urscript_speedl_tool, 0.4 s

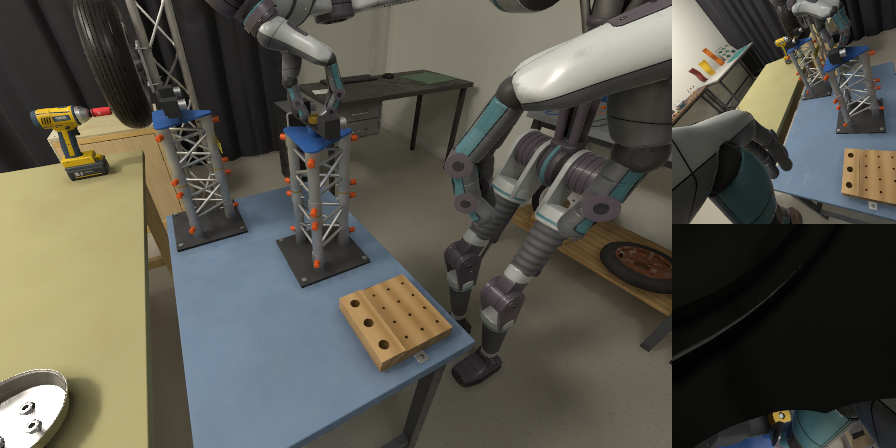R -45 192 651, 6 100 0, 100 -6 -8, 21, tips 21 36 153, 34 78 154, 9 77 155. L 166 149 223, 0 100 0, 91 0 -41, 48, tips 21 -24 153, 34 -92 155, 10 -93 155. Base. Camera 1283, 0 60 80, 100 1 0

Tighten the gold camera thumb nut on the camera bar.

speedl(in_tool([-0.001, -0.001, 0.002, 0.00, -0.01, 0.16]), a=5) # right
rq_move(217) # right
set_thumb([0.001, -0.003, 0.001]) # right
set_index([-0.002, -0.002, 0.000]) # right
set_middle([0.000, -0.003, -0.002]) # right
speedl(in_tool([0.000, 0.000, 0.000, 0.00, 0.00, 0.00]), a=5) # left
rq_move(151) # left
set_thumb([0.000, 0.000, 0.000]) # left
set_index([0.000, 0.000, 0.000]) # left
set_middle([0.000, 0.000, 0.000]) # left
set_base([0.000, 0.000, 0.000])
